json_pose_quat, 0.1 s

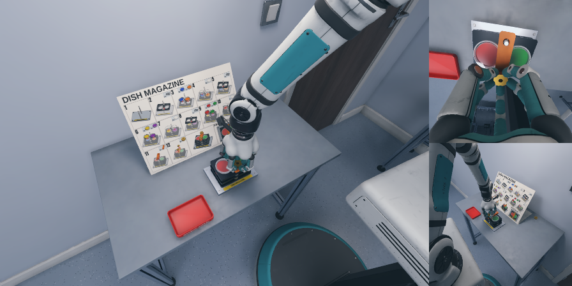R 416 321 114, 0 0 -100, -65 -76 0, 22, tips 0 -20 147, 19 -6 146, 12 15 147, -11 14 147, -17 -6 146. Base. Camera 105 537 687, 57 -24 -78, -39 -92 0
{"arm": {"position": [0.416, 0.321, 0.114], "rotation": [0.001, -0.938, 0.348, 0.001], "gripper": 0.022, "thumb": [0.000, -0.020, 0.147], "index": [0.019, -0.006, 0.146], "middle": [0.012, 0.015, 0.147], "ring": [-0.011, 0.014, 0.147], "little": [-0.017, -0.006, 0.146]}, "base": [0.000, 0.000, 0.000]}

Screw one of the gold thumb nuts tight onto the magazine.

{"arm": {"position": [0.416, 0.321, 0.113], "rotation": [0.000, -0.946, 0.325, 0.000], "thumb": [0.000, -0.021, 0.147], "middle": [0.013, 0.015, 0.147], "ring": [-0.011, 0.015, 0.147], "little": [-0.018, -0.006, 0.146]}}
